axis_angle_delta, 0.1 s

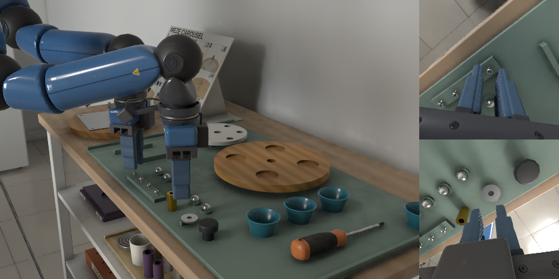R 443 -411 74, 0 0 -100, -23 -97 0, 20. L 401 -206 52, 0 0 -100, 59 80 0, 20. Base. Camera 235 -1126 429, 32 88 -34, 94 -34 0

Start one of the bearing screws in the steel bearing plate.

right position: 0.0 0.0 0.0
left position: 0.0 0.0 -0.2; rotation: -0.94 -0.35 0.04 0.1
base: 0.0 0.0 0.0
